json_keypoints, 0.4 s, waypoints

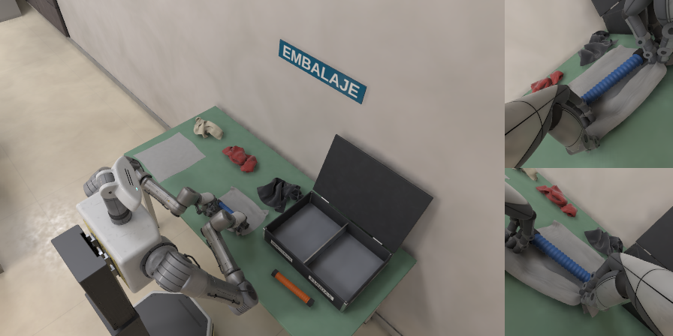R 526 -37 45, 0 0 -100, 99 10 0, 0, tips 17 42 135, 25 53 135, 6 53 136, -11 51 131. L 505 145 17, 0 0 -100, -100 2 0, 25, tips 14 -26 135, 25 -67 136, 6 -66 135, -11 -66 131. Base. Camera -128 -791 1603, 47 47 -75, 73 -69 2
{"right": {"points": [524.9, -37.3, 165.2, 515.6, -38.3, 45.1, 535.5, -36.2, 45.2], "thumb": [17.0, 42.0, 135.4], "index": [25.3, 53.0, 135.3], "middle": [6.0, 52.8, 135.6], "ring": [-11.3, 51.4, 131.5]}, "left": {"points": [504.6, 145.2, 136.6, 482.5, 145.6, 16.5, 527.5, 144.8, 16.6], "thumb": [14.4, -25.6, 135.1], "index": [24.8, -67.2, 135.6], "middle": [6.4, -66.5, 135.4], "ring": [-11.3, -66.0, 131.5]}, "base": [0.0, 0.0, 0.000]}

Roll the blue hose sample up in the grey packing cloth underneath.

{"right": {"points": [525.5, -37.2, 164.9, 516.0, -38.2, 44.8, 535.9, -36.1, 44.9], "thumb": [20.6, 75.0, 120.9], "index": [20.4, 36.1, 127.7], "middle": [5.5, 43.4, 130.3], "ring": [-11.3, 51.8, 131.4]}, "left": {"points": [504.9, 145.4, 133.5, 493.2, 145.7, 13.4, 518.6, 145.2, 13.6], "thumb": [16.5, -36.6, 134.2], "index": [24.9, -57.5, 135.7], "middle": [6.5, -58.5, 135.5], "ring": [-11.3, -56.9, 131.5]}, "base": [-0.1, 0.0, 0.000]}
